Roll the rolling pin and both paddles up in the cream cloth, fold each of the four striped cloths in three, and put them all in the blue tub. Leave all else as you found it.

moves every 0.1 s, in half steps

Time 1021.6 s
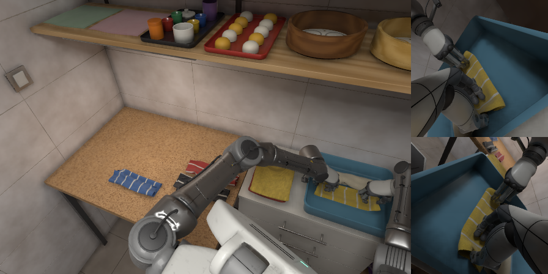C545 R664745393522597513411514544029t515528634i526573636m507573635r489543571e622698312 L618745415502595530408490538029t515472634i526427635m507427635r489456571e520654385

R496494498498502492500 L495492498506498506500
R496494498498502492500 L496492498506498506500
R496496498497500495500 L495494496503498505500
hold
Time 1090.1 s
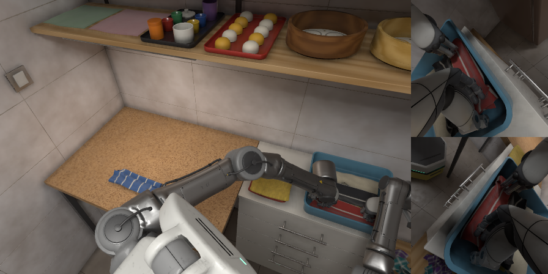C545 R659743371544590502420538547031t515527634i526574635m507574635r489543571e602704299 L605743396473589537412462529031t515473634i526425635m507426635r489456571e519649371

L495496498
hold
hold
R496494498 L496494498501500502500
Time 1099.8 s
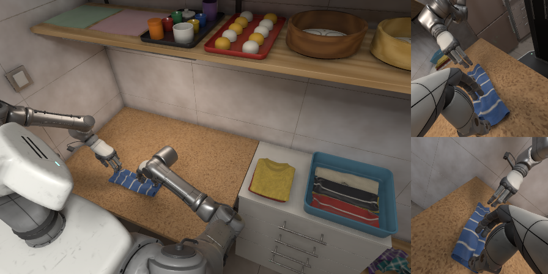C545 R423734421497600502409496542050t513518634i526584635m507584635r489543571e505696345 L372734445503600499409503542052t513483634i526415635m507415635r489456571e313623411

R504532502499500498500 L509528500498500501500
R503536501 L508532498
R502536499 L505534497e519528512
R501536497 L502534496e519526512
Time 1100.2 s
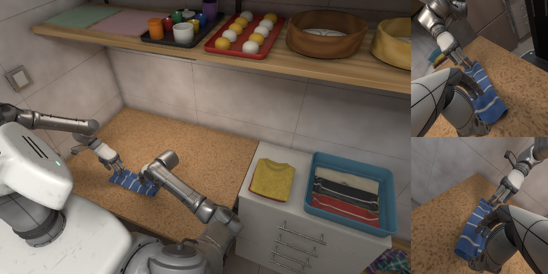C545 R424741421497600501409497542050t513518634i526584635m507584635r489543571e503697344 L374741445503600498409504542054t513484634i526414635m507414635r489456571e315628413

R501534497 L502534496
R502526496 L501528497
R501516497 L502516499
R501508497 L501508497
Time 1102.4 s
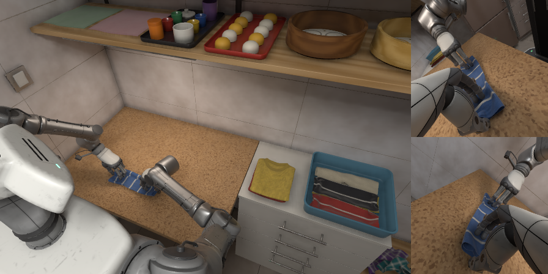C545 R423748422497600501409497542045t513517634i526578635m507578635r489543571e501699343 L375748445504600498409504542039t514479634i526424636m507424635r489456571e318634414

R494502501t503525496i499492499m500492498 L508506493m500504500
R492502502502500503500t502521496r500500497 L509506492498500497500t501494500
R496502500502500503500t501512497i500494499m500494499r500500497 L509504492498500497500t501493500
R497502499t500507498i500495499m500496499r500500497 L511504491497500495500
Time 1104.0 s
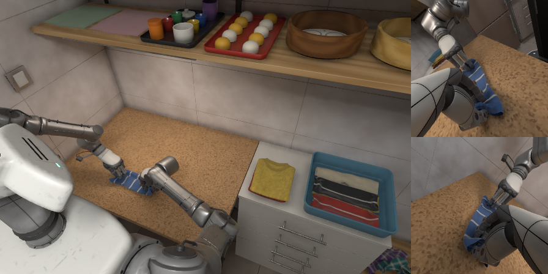C545 R421749423494600502409494542013t517538633i525567635m507567634r489544567e500700343 L377749444507600496409508541013t516464633i525436634m507435634r489455563e318635414

Lr500500501
Lt499503501r500500503
R501502497t500501500i500499500m500499500r500500501 L501502497t500498500i500502500m500502500
Rt500507498i500496499m500496499r500501499 Lt500492498i499504499m500504499r500500501
Rt501513496i499493498m500494498r500500497 L502502496t501486496i499507498m500507498r500499498
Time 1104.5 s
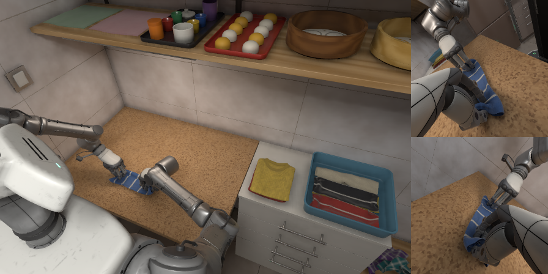C545 R421749423494600502409494542011t517539633i525566635m507566634r489544569e500700343 L377748444507600496409508541010t516463633i525437635m507436634r489455566e318635414

Rt501512496i499493498m500494498r500500497 L501504497t501487496i499507498r500499497
R501502497t500509497r500500497 Lt500491497i499507498m499506498
R501504497t500508497m499495498r500501497 Lt500491497r500499497
Rt500508497i499494498r500501497 Lt500491497i499507498m499505498
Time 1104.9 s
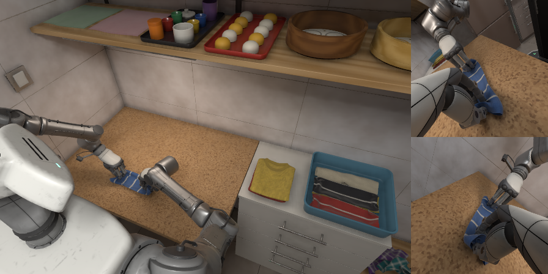C545 R420749423494600502409494542004t518544632i525564634m507564634r489544564e500700343 L378749444507600496409508541004t517459632i525438635m506439634r489454563e318635414

Rt500508497m500495498r500501497 Lt500490497m500505498r500499498
Rt500508497 Lt500490497i499508498
Rt500508497r500501498 L501504497t500490497m500506498
R501502497t500509497 Lt500490496
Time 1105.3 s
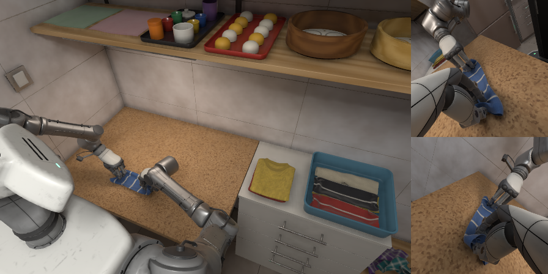C545 R420749423494600502409494542004t518544632i525564634m507564634r489546561e500700343 L378748444507600496409508541003t517459633i525439635m507440634r489453561e318635414

R499502498t500509497r500501499 Lt500489496i499508497
Rt500509497 Lt501488496m500506498
Rt500509497m499495499 L500502496t501488496
Rt500509497 Lt501488497
Rt500509497 L499504498t501488496i498508497
Rt500510497i499494499m500495498 Lt501488496m499506498
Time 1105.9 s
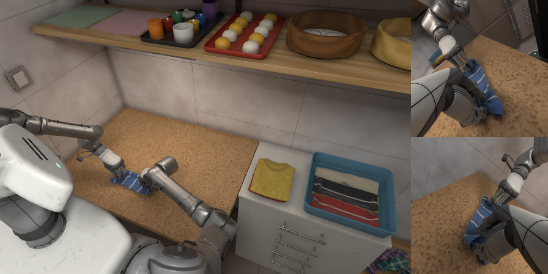C545 R420749423494600502409494542003t518544632i525563634m506563634r489546560e499700344 L378748443507600496409508541002t517459633i526440635m507441634r489453561e318635414

Rt500510497 Lt501488496
Rt500510496 Lt501488496
R502504499t500511496i500493498m500494498 Lt501488495
Rt500511496 Lt501488495i498509497
R502502499t500511496 L501502497t501488496
R501500497t501511496m499494498 L501500497t501488496
R501496497t501511496 L499496498t501487496m500506497e495508496
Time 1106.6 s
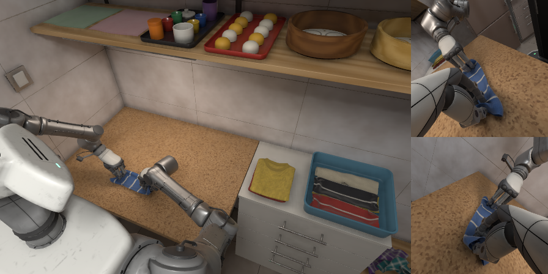C545 R420748423494600502409494542003t518544633i526562635m507563634r489546560e499700344 L378748443507600496409508541002t517459633i525440635m506441634r489453561e318635414

R501490497t501511496 L501490497t501487495e492506493
R501484497t501511496m500493497 L501484497t501487496
R501482497t501511496i498493498 L502480496t501487495m499506497
R502482499t501511496 L501480497t501488495
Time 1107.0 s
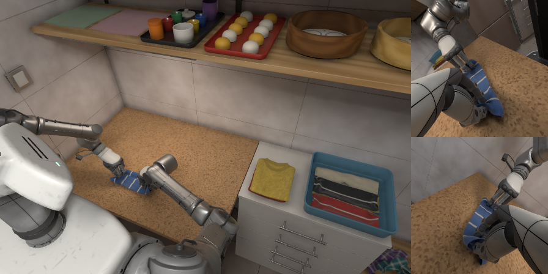C545 R420746423494600502409494542002t518544632i525562635m507563634r489546560e500699344 L378746443507600496409508541001t517458633i525440635m507441634r489453561e316634413

R502482499t501511496 L501482497t501488495
R501482497t501511496 L501482497t501488496
R501482497t501511496 L501482497t501488496
R501484497t501511496 L501484497t501488496
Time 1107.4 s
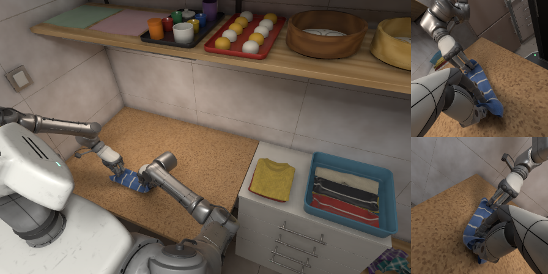C545 R420742423494600502409494542002t518544632i525562635m507563634r489546560e500698345 L378742443507600496409508541001t517458633i525440635m506442634r489453561e315632412

R501488497t501511496 L502488496t501488495
R501492497t501511496 L502492496t501488495
Rt501511496 L501494497t501488495
Rt501511496 Lt501488496
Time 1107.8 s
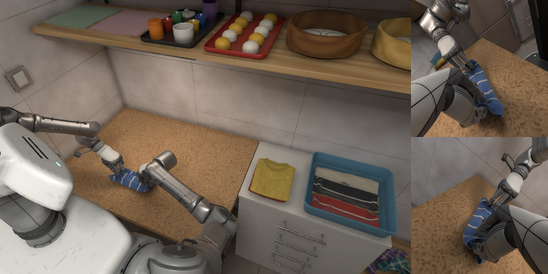C545 R420741423495600502409494542002t518544633i525562635m507562634r489546560e501698345 L378741443507600496409508541001t517458633i525440635m506442634r489453561e314631412

Rt501511496 Lt501488496
Rt501511496 Lt501487496
Rt501511496 Lt501487496
Rt501511496 Lt501488495
R503492498t501511496 L502492496501500502500t501488495i499509497
R506480499499500498500t501511496 L509480495503500505500t501488495m500507497
R513464499500500496500t501511496 L517464497505500509500t501487496
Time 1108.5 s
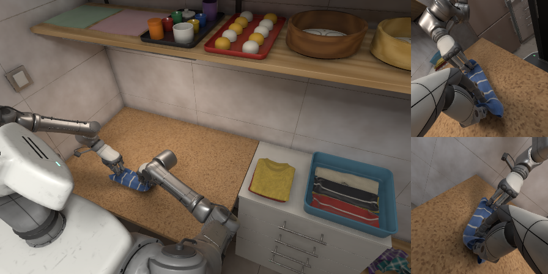C545 R420740423495600502409495542002t518544633i525562635m507562634r489546560e501697346 L379740443505600497409506541001t517458633i526441635m506442634r489453561e314629412

R520450498499500494500t501511496 L523450496507500512500t501487496
R525442500496500493500t501512496 L529444495508500514500t501487495e515448510
R530442499496500493500t501512496 L535442494508500514500t501486495i498509497
R534452499498498492500t501512495 L540452493507500512500t501486495
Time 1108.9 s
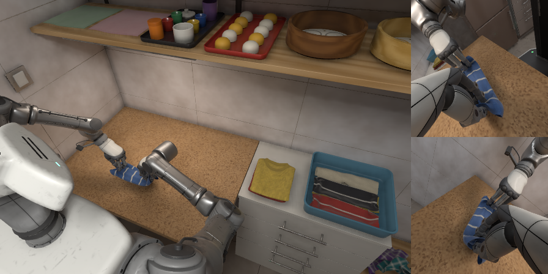C545 R424730424499600500409499542002t518544633i525562635m507562634r489546560e505692349 L383731443497600501409497541001t517459633i526441635m507442634r489453561e316619413

R538470499t501512495i499492497 L544468493505500509500t501486495
R543482499497500495500t501512495 L546482492504500507500t501486495
R546488497497500495500t501512495 L551488492503500505500t501486495
R553490495499500494500t501512496 L554490490503500505500t501486495
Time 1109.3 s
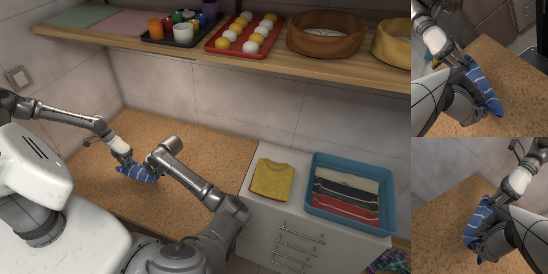C545 R432725424503600499409503542002t518544633i525561635m507562634r489546560e511689350 L392725442491599505409490541001t517459633i526441635m507442634r489453561e321615416

R557490495t501512496 L560490489503500505500t501486495e547490526
R562490492501498497500t501512496 L565490489t501486495i498509497e552490528
R566492490500498496500t501512495 L567492488502498503500t501486495
R568494489502498495500t501512495m499492497 L570492486504498502500t501486495
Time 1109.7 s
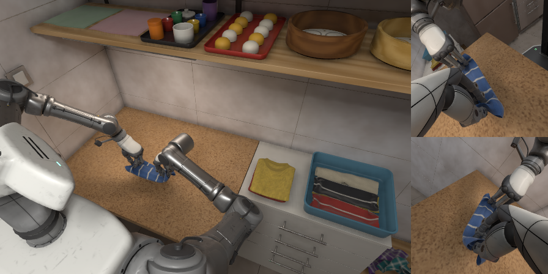C545 R446723423506600499409506541002t518544633i525561635m507562634r489546560e519687347 L406723440488599506410486540001t517459633i526442635m507442634r489453561e331612421

R568494491502498495500t501512495 L572494485504498502500t501485495
R573494491t501512495 L573492486504498502500t501485495m499507497
R576494489502498496500t501512496 L575494487504498502500t501485495e571494524
R578496488502498495500t501512496 L579494485504498502500t501485495
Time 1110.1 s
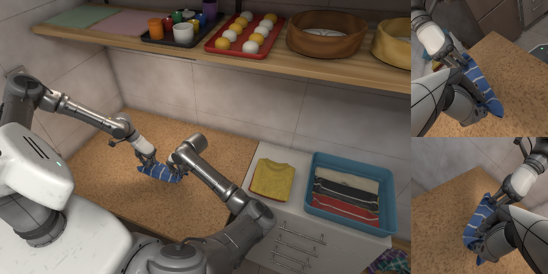C545 R459722422509600500409508540001t518544633i525561635m507562635r489546560e529685342 L419722439486599508409484539001t517459634i526442636m506443634r489453561e343611426

R580494487502498495500t501512496 L579494485t501485495m500507497
R580494487t501513495 L579494485501498502500t501485495
R580496487502498496500t501513495 L577496486503498501500t501485495i497509497e575506515
R581496489502498495500t501513495 L579496485503498501500t501484495e580502512
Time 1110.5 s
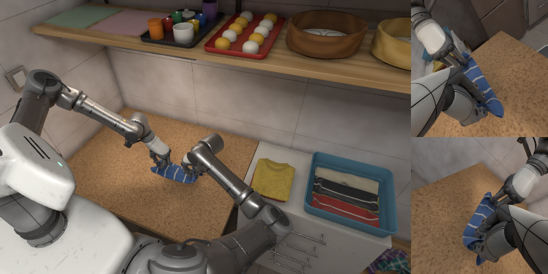C545 R478721419512599503408510539001t518544633i525561635m507562635r489546560e538682336 L437722436483598509409481537001t517459634i526442636m506443635r489453561e358611430

R579496490502498495500t501513495 L579496485503498501500t501484494i498510496
R579496490502500495500t501513495 L579496485503498501500t501484494m500508496
R577496491502500496500t501513495 L576496489t501484494
R576498492502498496500t501513495 L575496490503498498500t501484494
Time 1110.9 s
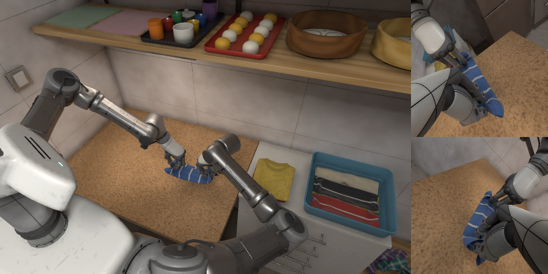C545 R494721418515599504408513538001t518544633i525561635m507562635r489546560e546678330 L454721434482598510409480536001t517459634i526442636m507443635r489453561e373612431

R574496493502498495500t501513495 L572496489t501484494
R572496494502500495500t501513495 L570496490t501484494e567512497
R570496495502500495500t501513495 L568496491502498499500t501484494
R569496496503498494500t501513495 L568496494503498498500t501484494
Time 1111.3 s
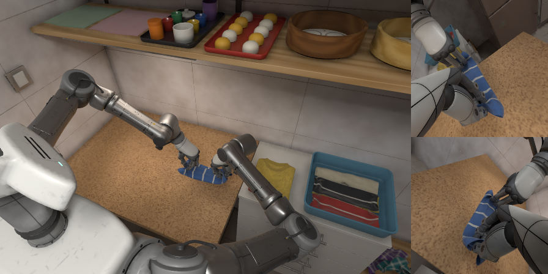C545 R508721417518598506408515538001t518544633i525561635m507562635r489546560e552674325 L467721432483598511408480535001t517459634i526442636m508443635r489453561e385613430

R570496497503498494500t501513495 L567498492503498498500t501484494
R568496498502498495500t501513495 L565496493503498498500t501484494
R567496497502500495500t501513495 L566496495505498497500t501484494e559514487
R568496498503500494500t501513495 L566496495t501484494e560514484
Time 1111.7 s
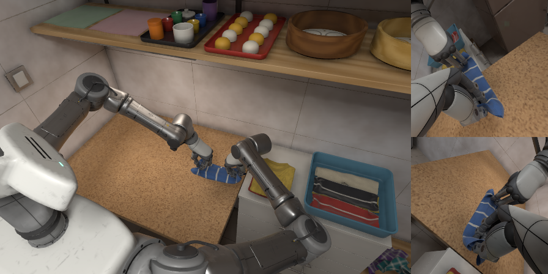C545 R523720416521597507408517536001t518544633i525561635m507562635r489546560e556670321 L482720431483598512408480533001t517459634i526442636m508443635r489453561e397616428

R568498498503498494500t501513495 L566498495504498495500t501484494e556520485
R568496498503498494500t501513495 L566498495504498495500t501484494e552520482
R568496498t501513495 L564498496504498495500t501484494
R566496499502500495500t501513495 L565496497506500494500t501484494
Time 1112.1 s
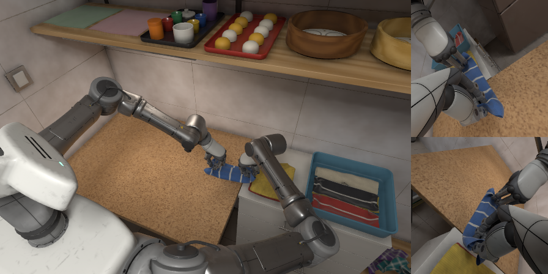C545 R539720416525596510409520536001t518544633i525561635m507562635r489546560e559667318 L498720431485598515407481531001t517459634i526442636m508443635r489453561e409619424

R567496501503498494500t501513495 L565496497506500494500t501484494
R567496501503498494500t501513495 L565496497506498494500t501484494
R567496501503500494500t501513495 L565498497506498494500t501484494
R567498501503500494500t501513495 L564498498506498494500t501484494e557526467
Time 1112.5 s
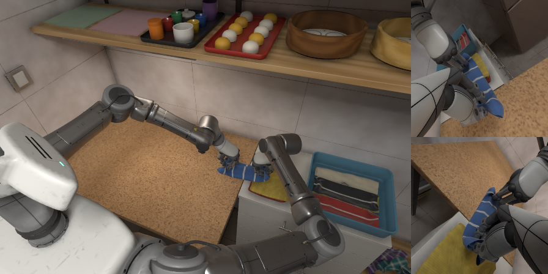C545 R554720417528595512409522536001t518544633i525561635m507562635r489546560e560664318 L513720430488598518406483529001t517459634i526442636m508443635r489453561e419624419

R567498501503498494500t501513495 L564498498505498493500t501484494
R564496500503498494500t501513495 L562496499507498492500t501484494
R558496501503500494500t501513495 L556498498t501484494
R549496502503500494500t501513495 L547496501506500494500t501484494
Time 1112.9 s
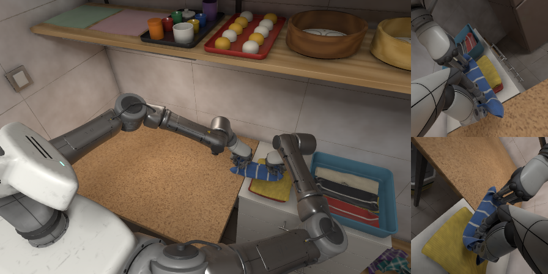C545 R568720418532594515410525535001t518544633i525561635m507562635r489546560e561662319 L527720430492597521405486528001t517459634i527442636m508443635r489453561e429629413

R538498502t501513495 L535498501504500495500t501484494
R523496501t501513495 L521498500t501484494
R507496501501500497500t501513495 L506498499502500496500t501484494
Rt501513495 Lt501484494
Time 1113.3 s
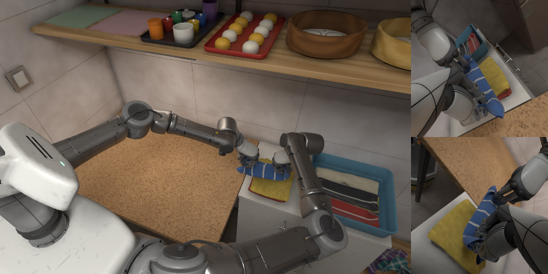C545 R574720418533593516410526535001t518544633i525561635m507562635r489546560e561660320 L533720431494597522405488527001t517459634i527442636m508443635r489453561e434632409

Rt501513495 Lt501484494
Rt501513495 L496496498500500500500t501484494
Rt501513495 L496498498t501484494
R499498498t501513495 Lt501484494
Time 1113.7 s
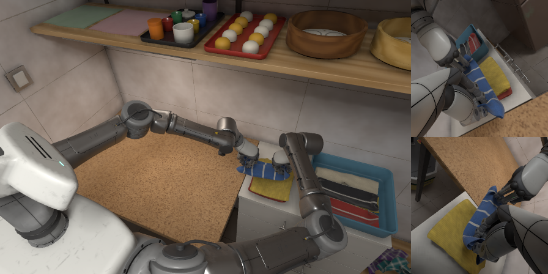C545 R574720418534593516410527535001t518544633i525561635m507562635r489546560e561661320 L533720431494597523405488527001t517459634i527442636m508443635r489453561e434632409

Rt501513495 Lt501484494
Rt501513495 Lt501484494
Rt501513495e488518511 Lt501484494
R497496499t501513495e473544518 Lt501484494
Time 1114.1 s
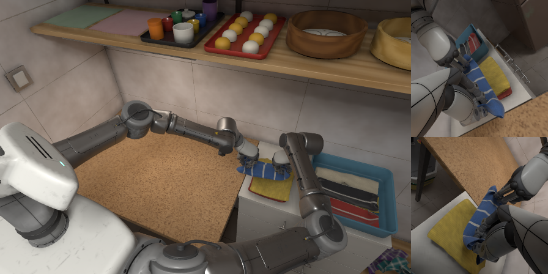C545 R574720418534593516410527536001t518544633i525561635m507562635r489546560e561662320 L533720431494597523405488527001t517459634i527442636m508443635r489453561e433632409

Rt501513495e460562523 Lt501484494
Rt501513495e450566529 Lt501484494
Rt501513495e445562533 Lt501484494
Rt501513495e442554540 Lt501484494
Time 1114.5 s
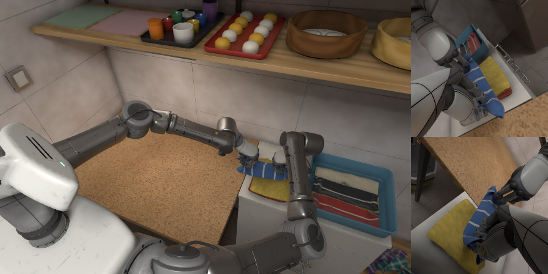C545 R574720418533593516410526535001t518544633i525561635m507562635r489546560e552675323 L533720431494597523405488527001t517459634i527442636m508443635r489453561e433632409

Rt501513495e441544545 Lt501484494
Rt501513495e438536549 Lt501484494
Rt501513495e437528552 Lt501484494
Rt501513495e440520552 Lt501484494
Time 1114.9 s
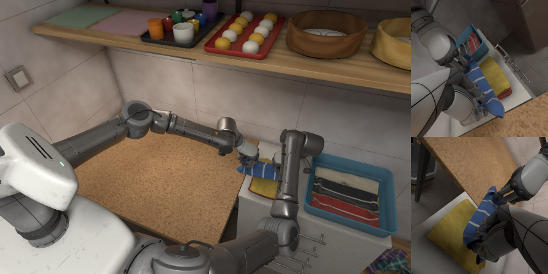C545 R574720418533593516410526536001t518544633i525561635m507562635r489546560e539684331 L533720431494597523405488527001t517459634i527442636m508443635r489453561e433632409

Rt501513495e460508539 Lt501484494
Rt501513495 Lt501484494
Rt501513495 Lt501484494
Rt501513495 Lt501484494
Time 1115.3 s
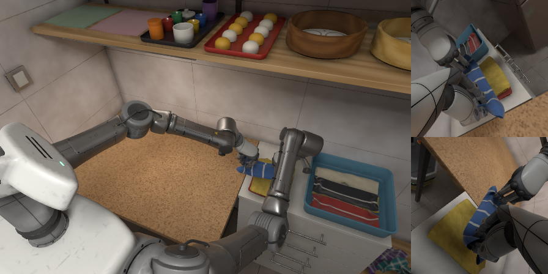C545 R574720418533593516410526535001t518544633i525561635m507562635r489546560e534686336 L533720431494597523405488527001t517459634i527442636m508443635r489453561e433632409

Rt501513495 Lt501484494
Rt501513495 Lt501484494 B500499500
Rt501513495 Lt501484494 B501493498
Rt501513495 Lt501484494 B503482495
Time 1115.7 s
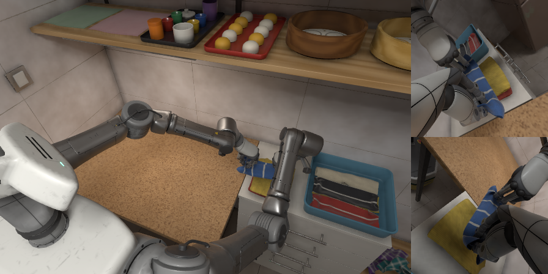C545 R575719418534593515411527536001t518544633i525561635m507562635r489546560e535686335 L534720431494597523405488528001t517459634i527442636m508443635r489453561e435632409

Rt501513495 Lt501484494 B505469491
Rt501513495 Lt501484494 B506458488
R508502493t501513495 Lt501484494 B506450486
Rt501513495 Lt501484494 B507444484
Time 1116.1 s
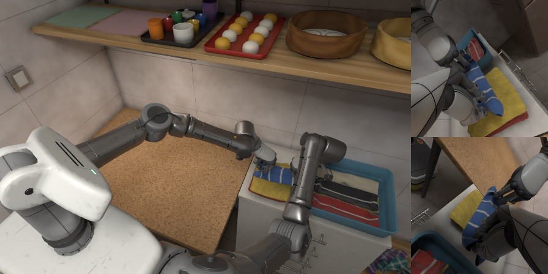C545 R594720408534593514412527538001t518544633i525561635m507562635r489546560e552686327 L554720422495597523406488531001t517459634i527442636m508443635r489453561e454632403

Rt501513495 Lt501484494 B508440483
Rt501513495 Lt501484494 B508439482
Rt501513495 Lt501484494 B508440483
Rt501513495 Lt501484494 B508444484
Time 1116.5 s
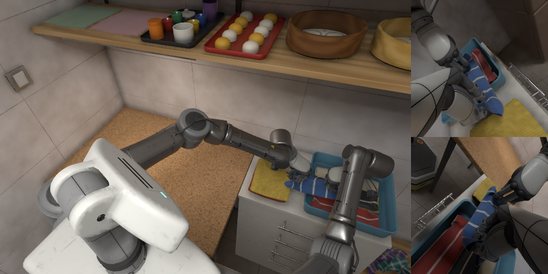C545 R624720391535593513414526543001t518544633i525561635m507562635r489546560e577686312 L584720407496597523407488535001t517459634i527442636m508443635r489453561e483632394

Rt501513495 Lt501484494 B507450486
Rt501513495 Lt501484494 B505459488
Rt501513495 Lt501484494 B504469491
Rt501513495 Lt501484494 B503481494
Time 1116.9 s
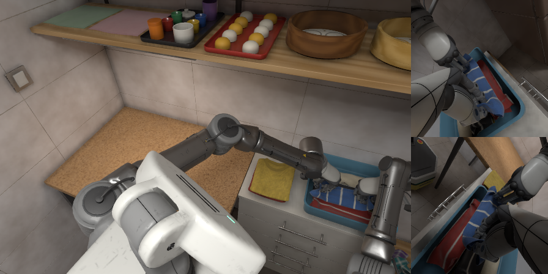C545 R645720378535593512415526546001t518544633i525561635m507562635r489546560e595686301 L606720396497597523408488538001t517459634i527442636m508443635r489453561e503632386

Rt501513495 Lt501484494
Rt501513495 Lt501484494
Rt501513495 Lt501484494
Rt501513495 Lt501484494
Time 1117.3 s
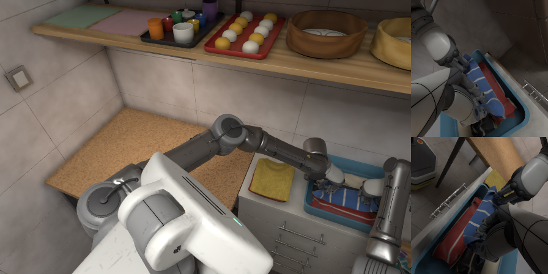C545 R646719377536593511415527546001t518544633i525561635m507562635r489546560e597686300 L607720395497597523409488539001t517459634i527442636m508443635r489453561e506632386

Rt501513495 Lt501484494
Rt501513495 Lt501484494
Rt501513495 Lt501484494
Rt501513495 Lt501484494
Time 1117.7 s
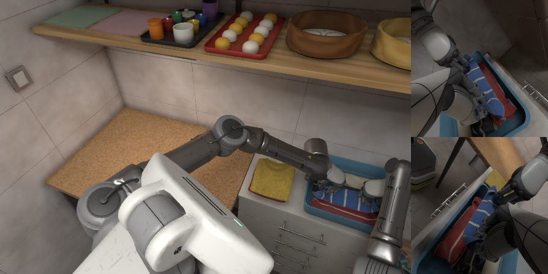C545 R647720377535593511415526546001t518544633i525561635m507562635r489546560e597686300 L608720394497597523409488539001t517459634i527442636m508443635r489453561e506632385

Rt501513495 Lt501484494
Rt501513495 Lt501484494
Rt501513495 Lt501484494
R500498496t501513495 L497498495t501484494
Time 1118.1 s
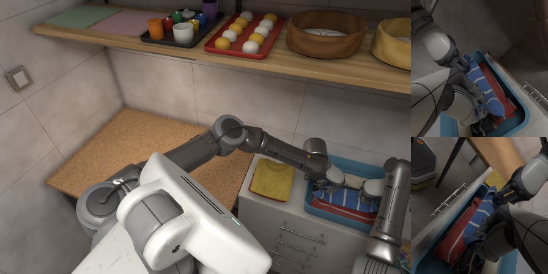C545 R647720377535593511415527546001t518544633i525561635m507562635r489546560e597686300 L607720395497597523409488539001t517459634i527442636m508443635r489453561e506632385

R502500495t501513495 L499500494t501484494
R505500493499500503500t501513495 L501502493501500497500t501484494
R508502491500500504500t501513495 L504502491500502496500t501484494
R512504489501498506500t501513495 L506502490500502496500t501484494
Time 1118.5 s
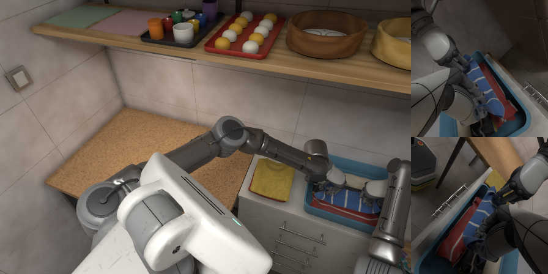C545 R648720376534593511415525546001t518544633i525561635m507562635r489546560e598685299 L609721394499597523409489539001t517459634i527442636m508443635r489453561e507633384

R513504486501498506500t501513495 L507504489500502496500t501484494
R511502487500500504500t501513495 L505504488t501484494
R507502492499500503500t501513495 L502502492501500497500t501484494
R502500496t501513495 L497498495501500497500t501484494
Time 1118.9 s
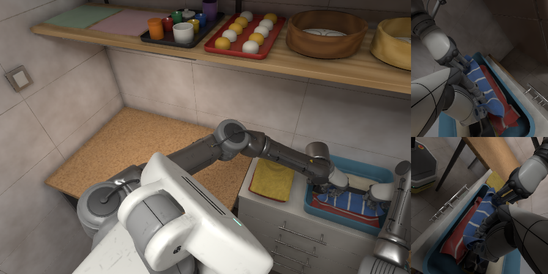C545 R651722374530595512414522546002t518544633i525561635m507562635r489546560e600684299 L611722392500597523409491540001t517459634i527441636m508443635r489453561e508635383

Rt501513495 Lt501484494
Rt501513495 Lt501484494
R496496498t501513495 L495498498t501484494
Rt501513495 Lt501484494
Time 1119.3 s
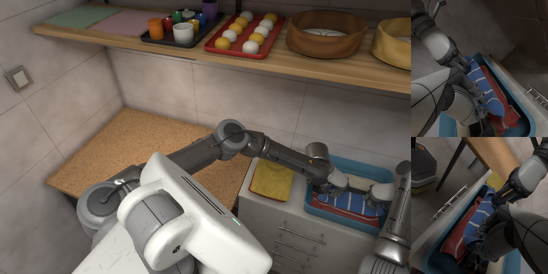C545 R651722374530595512414522545002t518544633i525561635m507562635r489546560e600683299 L611722392501597523409492540001t517459634i527441636m508443635r489453561e507635383

Rt501513495 Lt501484494
Rt501513495 Lt501484494
R497502499t501513495 L495502498t501484494
R497514499t501513495e501510506 L495514498t501484494e504524495
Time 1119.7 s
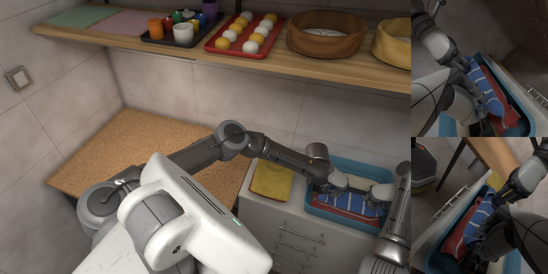C545 R651723373530595512414522545002t518544633i525561635m507562635r489546560e600683299 L611723392501597523409492540001t517459634i527441636m508443635r489453561e507635383

R497532499t501513495e501528506 L494530497t501484494e502540496
R497546499t501513495e501540506 L495544498t501484494e502554496
R497552499t501513495e500540504 L496552500t501484494e504562491
R496546498t501513495e500538504 L495548498t501484494e505558493
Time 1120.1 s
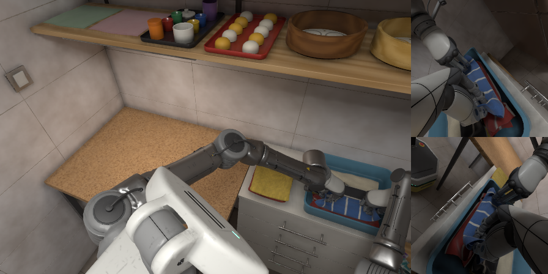C545 R651733373530595512414522545002t518544633i525561635m507562635r489546560e600692299 L611733392501597523409492540001t517459634i527441636m508443635r489453561e508644383

R496540498t501513495e503536505 L495540496t501484494e503552494
R497538499t501513495e503536505 L494536497t501484494e502550496
R497540499t501513495e503536505 L494540497t501484494e502552496
R497534499t501513495e504534507 L496534500t501484494e502546496
